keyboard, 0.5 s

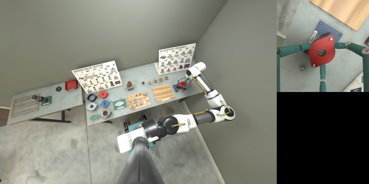R 482 919 449, 0 100 0, -28 0 96, 65, tips 0 -40 199, 33 19 199, -33 19 199. Base. Camera 1013, -1 93 36, 100 1 0

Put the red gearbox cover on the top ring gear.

> f2 z9 thumb 0 -24 3 index 24 18 5 middle -25 18 5
